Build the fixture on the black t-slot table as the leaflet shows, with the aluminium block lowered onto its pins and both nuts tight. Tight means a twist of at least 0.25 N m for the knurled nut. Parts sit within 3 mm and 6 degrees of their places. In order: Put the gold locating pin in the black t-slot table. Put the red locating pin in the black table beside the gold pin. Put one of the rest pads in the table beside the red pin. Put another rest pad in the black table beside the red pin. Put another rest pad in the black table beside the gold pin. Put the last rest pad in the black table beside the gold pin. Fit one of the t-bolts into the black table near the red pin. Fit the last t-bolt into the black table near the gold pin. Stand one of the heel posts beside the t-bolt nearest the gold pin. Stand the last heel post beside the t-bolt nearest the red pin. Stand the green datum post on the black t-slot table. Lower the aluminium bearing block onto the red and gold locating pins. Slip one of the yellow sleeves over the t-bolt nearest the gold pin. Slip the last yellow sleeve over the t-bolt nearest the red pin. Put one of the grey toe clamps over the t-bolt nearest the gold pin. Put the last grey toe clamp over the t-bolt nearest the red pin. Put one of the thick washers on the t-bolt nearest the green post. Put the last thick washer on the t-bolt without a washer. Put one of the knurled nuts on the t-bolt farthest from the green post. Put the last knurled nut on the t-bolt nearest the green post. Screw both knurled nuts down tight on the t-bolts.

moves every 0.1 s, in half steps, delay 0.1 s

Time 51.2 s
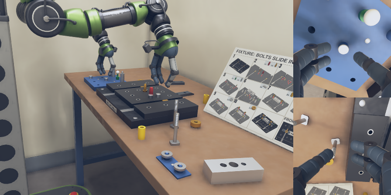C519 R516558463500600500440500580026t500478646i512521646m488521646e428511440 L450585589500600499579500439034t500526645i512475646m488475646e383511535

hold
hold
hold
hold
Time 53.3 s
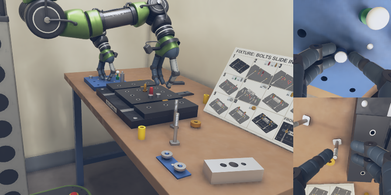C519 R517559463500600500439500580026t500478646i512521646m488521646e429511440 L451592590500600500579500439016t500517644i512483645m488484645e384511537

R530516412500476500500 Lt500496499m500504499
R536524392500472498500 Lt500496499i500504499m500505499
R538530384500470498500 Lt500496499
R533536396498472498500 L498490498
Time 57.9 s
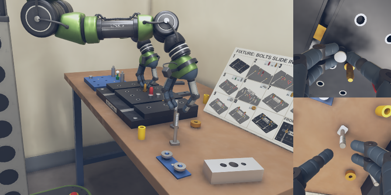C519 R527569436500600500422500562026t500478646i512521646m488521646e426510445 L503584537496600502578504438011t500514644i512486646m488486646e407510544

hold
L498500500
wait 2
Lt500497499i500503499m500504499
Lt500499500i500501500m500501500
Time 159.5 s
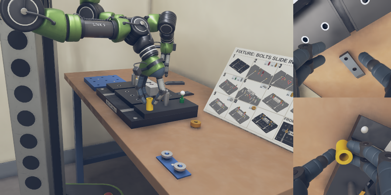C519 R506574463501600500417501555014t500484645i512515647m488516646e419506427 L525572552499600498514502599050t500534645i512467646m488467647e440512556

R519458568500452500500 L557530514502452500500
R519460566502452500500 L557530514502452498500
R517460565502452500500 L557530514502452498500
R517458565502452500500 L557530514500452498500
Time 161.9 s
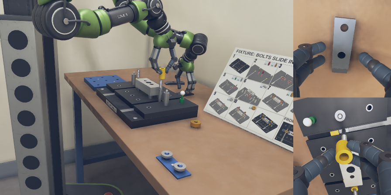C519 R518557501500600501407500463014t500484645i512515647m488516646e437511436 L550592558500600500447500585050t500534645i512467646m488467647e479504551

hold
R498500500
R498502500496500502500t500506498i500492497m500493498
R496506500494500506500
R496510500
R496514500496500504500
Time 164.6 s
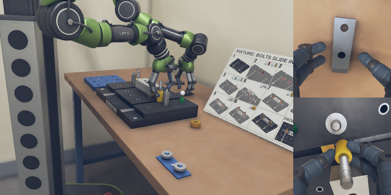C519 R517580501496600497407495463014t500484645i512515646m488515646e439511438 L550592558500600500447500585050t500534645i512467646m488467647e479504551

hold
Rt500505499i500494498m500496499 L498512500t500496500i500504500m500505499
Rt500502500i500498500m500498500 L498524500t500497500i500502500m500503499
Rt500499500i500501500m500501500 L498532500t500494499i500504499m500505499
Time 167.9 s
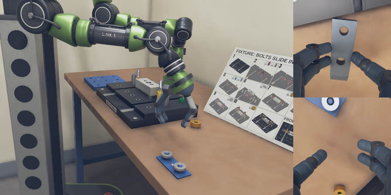C519 R523579427498600501412498547046t500468645i512531647m488531647e423509448 L535575555500600500486500599026t500521645i512477647m488477647e455511553

R508530360498546498500 L437470487500550500500
R507534368498544498500 L437470487500550500500
R508540388498536498500 L437472489500550500500
R506544418496528500500 L439472490500550500500
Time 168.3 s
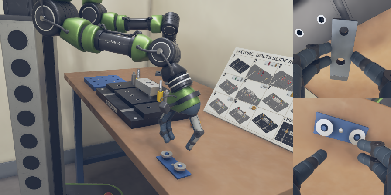C519 R525584405500600501426499567046t500468645i512531647m488531647e433510450 L526571553500600500514500599026t500521645i512477647m488477647e441512555

R504538448 L439470490500550500500
R500522476498508500500 L439470490500550500500
R499508490 L437470489500550500500
L437470489500550500500
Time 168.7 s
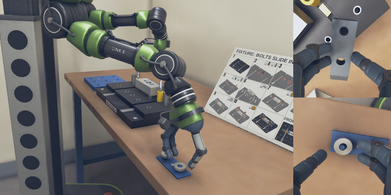C519 R526590397500600501433499574046t500468645i512531647m488531647e440511448 L516567551500600501541500591026t500521645i512477647m488477647e428510559

L437470487500550500500
L437470487500550502500
L437472487498550502500
L437472489498550500500
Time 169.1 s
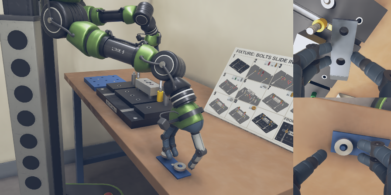C519 R526590397500600500433500574046t500468645i512531647m488531647e440511448 L506562549499600501565500576026t500521645i512477647m488477647e415507565

L439474490498548500500
L443480490500546500500
L451494490500540500500
L462510493500530500500
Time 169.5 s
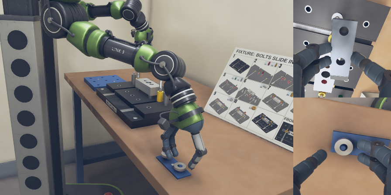C519 R526590397500600500433500574046t500468645i512531647m488531647e440511448 L497559548499600501583500556026t500521645i512477647m488477647e404502571

L474518496498520500500
hold
hold
hold
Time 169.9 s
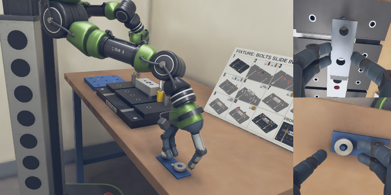C519 R526590397500600500433500574046t500468645i512531647m488531647e440511448 L493561547500600500589500546026t500521645i512477647m488477647e399499575

L498498500
hold
L498498500
L498502500
L498508500
L498512500498500500500t500483494i500517494m500517494
L498512500
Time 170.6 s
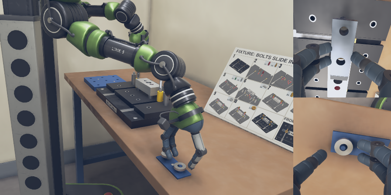C519 R526590397500600500433500574046t500468645i512531647m488531647e440511448 L493562547500600500589500546026t500521645i512477647m488477647e399499575

L498512500
L498512500498500498500
L500512500
L500514500
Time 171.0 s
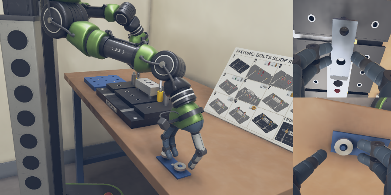C519 R526590397500600500433500574046t500468645i512531647m488531647e440511448 L492564547500600499589501546026t500521645i512478646m488478646e399499575

L498514500
L498512500
L498512500
L500512500
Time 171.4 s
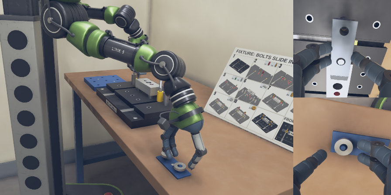C519 R526590397500600500433500574046t500468645i512531647m488531647e440511448 L493567547500600499589500546026t500521645i512478646m488478646e399499575

L500514500
L500512500
L498512500
L498512500
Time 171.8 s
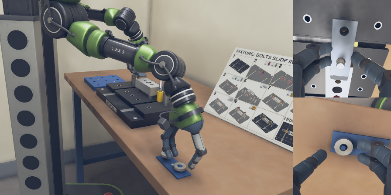C519 R526590397500600500433500574046t500468645i512531647m488531647e440511448 L493569547500600499589500546026t500521645i512478646m488478646e399499574

L498514500
L498510500
hold
hold
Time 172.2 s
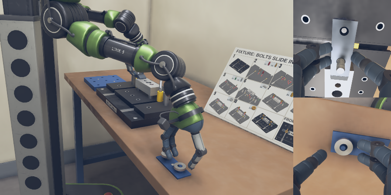C519 R526590397500600500433500574046t500468645i512531647m488531647e440511448 L493572547500600499589500546026t500521645i512478646m488478646e400499574

hold
L500502500t500491497i500508498m500508498
Lt500499500i500500501m500500501
Lt500501500i500498500m500498500
L498502500t500502500i500497500m500497500
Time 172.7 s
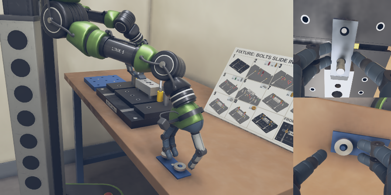C519 R526590397500600500433500574046t500468645i512531647m488531647e440511448 L493572547500600499589500546028t500522645i512477647m488477647e400499574

Lt500503499i500497499m500497499
Lt500509500i500493500m500493500
Lt500511500i500492500m500492500
Lt500508500
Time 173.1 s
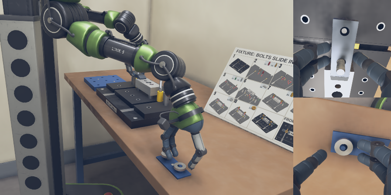C519 R526590397500600500433500574046t500468645i512531647m488531647e440511448 L493572547500600499589500546036t500527645i512473646m488473646e400499574

hold
Lt500501500
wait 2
L500488500
L500468500
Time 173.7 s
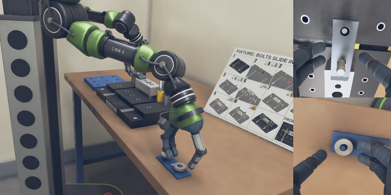C519 R526590397500600500433500574046t500468645i512531647m488531647e440511448 L493572547500600499589500546050t500534645i512467646m488467646e400499574

L505444508500496500500
L515424519500488500500
L531428538500476502500
L546454555500466502500
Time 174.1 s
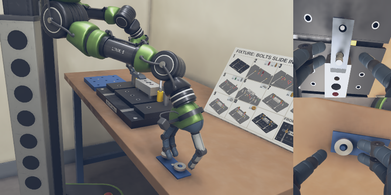C519 R526590397500600500433500574046t500468645i512531647m488531647e440511448 L493565548500600499588500548050t500534645i512467646m488467646e399499573

R500500500 L559490568502458502500
L563518575502454500500
L567532577502452500500
L567538579502452500500
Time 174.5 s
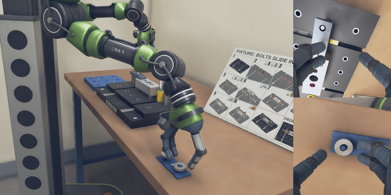C519 R526590397500600500433500574046t500468645i512531647m488531647e440511448 L502561557500600498576501565050t500534645i512467646m488467646e404503562

L565540579502452500500
L565540579502452500500
L565540577502450500500
L565540577502450500500
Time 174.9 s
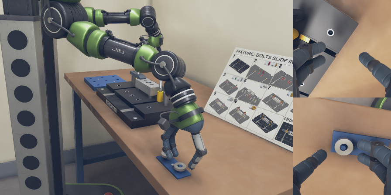C519 R526590397500600500433500574046t500468645i512531647m488531647e440511448 L512567570500600499556501583050t500534645i512467646m488467646e417508555

L565540577502452500500
L565540577502452500500
L565540579502452500500
L565540579502452500500
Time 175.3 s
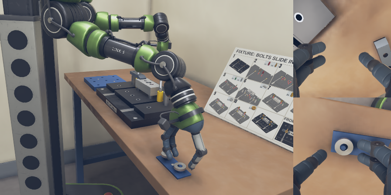C519 R526590397500600500433500574046t500468645i512531647m488531647e440511448 L523574582500600499531501595050t500534645i512467646m488467646e433511554

L565538579502452498500
L565538577502452498500
L563542575502452500500
L559546572502456500500
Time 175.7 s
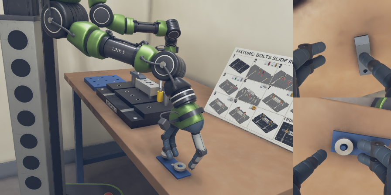C519 R526590397500600500433500574046t500468645i512531647m488531647e440511448 L534581595500600499505501600050t500534645i512467646m488467646e450511557

L550548562502462500500
L537550545502472500500
L522540528502482500500
L509524513
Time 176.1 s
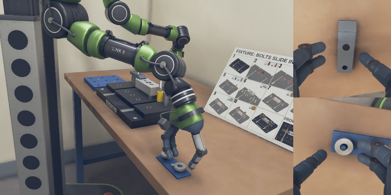C519 R526590397500600500433500574046t500468645i512531647m488531647e440511448 L543589605500600500482500598050t500534645i512467646m488467646e467508563

hold
hold
hold
hold
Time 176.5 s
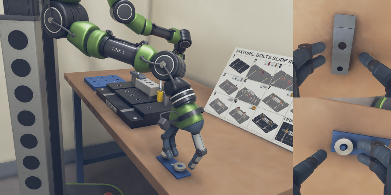C519 R526590397500600500433500574046t500468645i512531647m488531647e440511448 L544592607499600500478500598050t500534645i512467646m488467646e471506565

L498512500500500498500t500496500i500504500m500504500
L498524500
L498530500t500500501i500501500m500501500
L498526500t500495499i500504499m500504499
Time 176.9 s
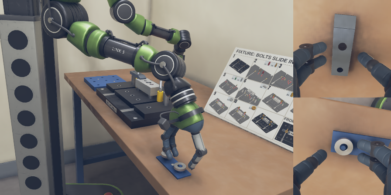C519 R526590397500600500433500574046t500468645i512531647m488531647e440511448 L544594607500600500478500598045t500532645i512470646m488470646e472506565

L498518500t500498500i500501500m500501500
Lt500493498i500505499m500505499
Lt500500501i500499501m500499501
Lt500501501i500499501m500500501
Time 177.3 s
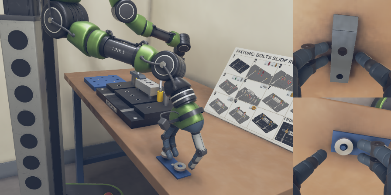C519 R526590397500600500433500574046t500468645i512531647m488531647e440511448 L544598607500600500478500598039t500529645i512472646m488472646e473506565

hold
Lm500499500
Lt500495500i500505500m500505500
hold
Lt500495500i500505500m500505500
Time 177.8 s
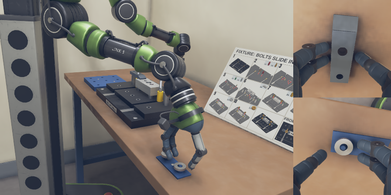C519 R526590397500600500433500574046t500468645i512531647m488531647e440511448 L544597607500600500478500598037t500527646i512473647m488474647e473506565

Lt500495500i500505500m500505500
Lt500495500i500505500m500505500
Lt500499500i500501500m500501500
L496492496500502500500t500493497i500505498m500506498
L495476492500504500500t500485494i500511496m500511496
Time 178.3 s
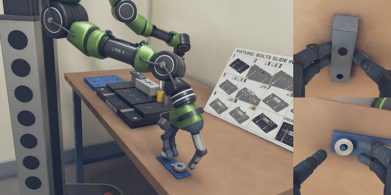C519 R526590397500600500433500574046t500468645i512531647m488531647e440511448 L544597607500600500478500598029t500524646i512477647m488477647e473506565

L492458473500510500500t500480492i500515495m500515495
L486442445500518498500m500515495
L478440414500530498500i500515495m500516495
L470440388500538500500
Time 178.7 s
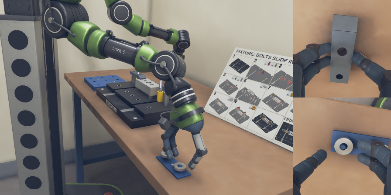C519 R526590397500600500433500574046t500468645i512531647m488531647e440511448 L543592602500600500485500599026t500521645i512478646m488478647e468508563

L467446373500544500500
L465450367500546500500
L465454367500546500500
L465456367500546500500
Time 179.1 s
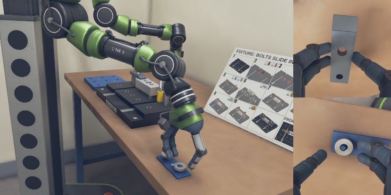C519 R526590397500600500433500574046t500468645i512531647m488531647e440511448 L538583582501600501508499600026t500521645i512478646m488478647e453511557

L463456367498546500500
L464458365498546502500
L464456365498546502500
L465456365500546502500
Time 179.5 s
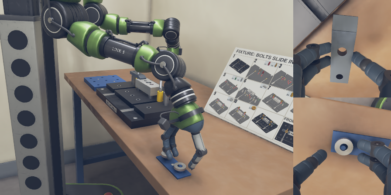C519 R526590397500600500433500574046t500468645i512531647m488531647e440511448 L533576560501600501533499594026t500521645i512478646m488478647e442512555

L465456365498546500500
L465458365498548500500
L465458365498548500500
L464456365498548500500
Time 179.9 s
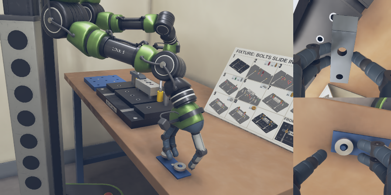C519 R526590397500600500433500574046t500468645i512531647m488531647e440511448 L528571541501600501554499584026t500521645i512478646m488478647e437511557

L464456365498546502500
L466456363498546502500
L467462367498546502500
L469468371498544500500
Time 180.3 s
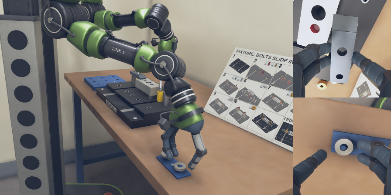C519 R526590397500600500433500574046t500468645i512531647m488531647e440511448 L522563517501600501576499565026t500521645i512478646m488478647e439511557

L472482390498538500500
L478500416498528500500
L486510447498518502500
L492510473
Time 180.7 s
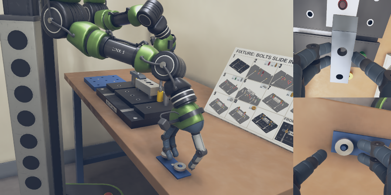C519 R526590396500600500433500574046t500468645i512531647m488531647e440511448 L518561500501600501588499548026t500521645i512478646m488478647e443512554

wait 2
L498498500
hold
Lt500483494i500516495m500516494
L498502502
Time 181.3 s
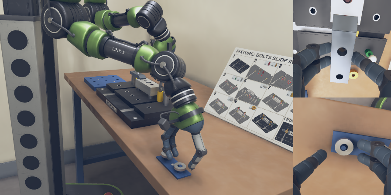C519 R526590397500600500433500574046t500468645i512531647m488531647e440511448 L517562498500600500589500546026t500521645i512478646m488478647e443512553

L500506504500500498500
L500510504498500498500
L500512504
L500512504
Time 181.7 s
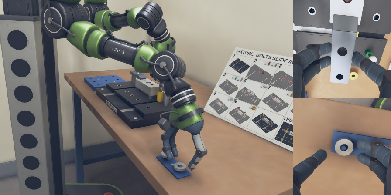C519 R526590396500600500433500574046t500468645i512531647m488531647e440511448 L517563498501600500589500546026t500522645i512478646m488478646e443512554

L498512502
L498512502
L498514502
L498514502
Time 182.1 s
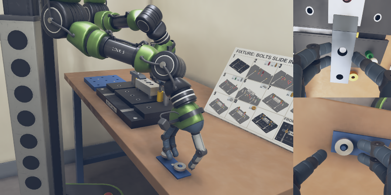C519 R526590397500600500433500574046t500468645i512531647m488531647e440511448 L518566498501600499589500546026t500522645i512478646m488478646e443512554

L498512502
L498512502
L498512502
L498512502
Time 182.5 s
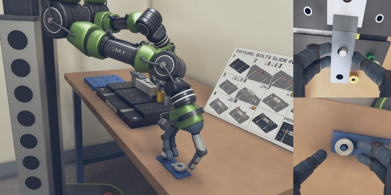C519 R526590397500600500433500574046t500468645i512531647m488531647e440511448 L518568498501600499589500546026t500522645i512478646m488478646e443512554

L498512500
L498512500
L500512500
L500512502
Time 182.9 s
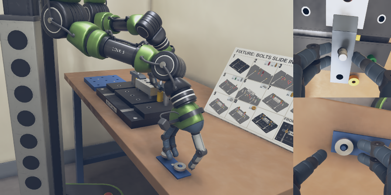C519 R526590397500600500433500574046t500468645i512531647m488531647e440511448 L518571498501600499589500546026t500522645i512478646m488478646e443512554

hold
L498502502
hold
hold
